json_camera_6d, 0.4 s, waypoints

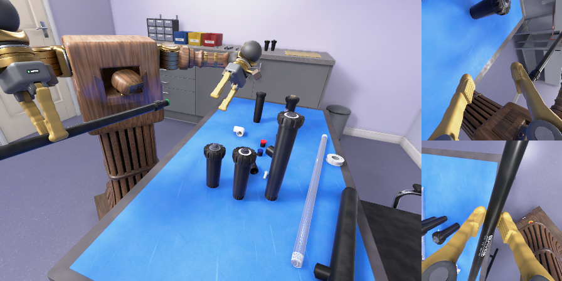R -299 -13 394, 28 92 28, -84 9 54, 20. L 32 -132 688, -52 84 -16, -37 -39 -85, 60. Camera 418, 4 -86 -50
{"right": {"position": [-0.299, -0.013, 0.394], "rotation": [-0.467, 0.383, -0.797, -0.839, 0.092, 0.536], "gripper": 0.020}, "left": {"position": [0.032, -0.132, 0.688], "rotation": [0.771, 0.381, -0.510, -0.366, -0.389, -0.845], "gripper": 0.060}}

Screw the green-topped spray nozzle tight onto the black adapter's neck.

{"right": {"position": [-0.295, -0.059, 0.378], "rotation": [0.006, 0.124, -0.992, -0.977, 0.212, 0.020], "gripper": 0.000}, "left": {"position": [0.097, -0.118, 0.788], "rotation": [0.893, 0.316, -0.320, -0.387, 0.176, -0.905], "gripper": 0.060}}
